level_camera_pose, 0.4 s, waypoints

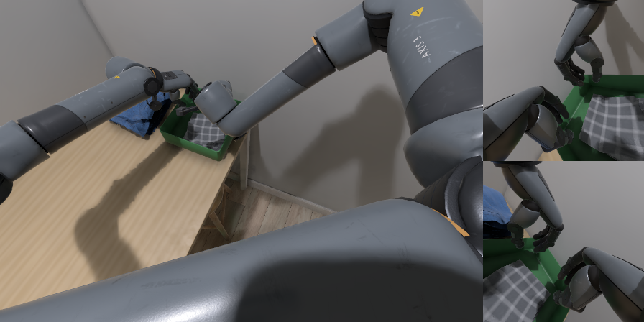R -69 549 476, 5 99 16, -3 -16 99, 20, tips 17 28 124, 25 65 125, 6 65 125, -14 66 121. L -176 555 511, 6 99 13, -74 14 -66, 20, tips 17 -28 123, 25 -65 124, 6 -65 125, -14 -65 121. Base. Camera 664, 0 89 46, 100 0 0
R483637369505599516497484599020t500500500i500500500m500500500r500500500 L456639378506599513426514434020t500500500i500500500m500500500r500500500 B500500500

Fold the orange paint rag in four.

R481627361503599512497489599020 L451629371504600509426509433021m500499500r500501500
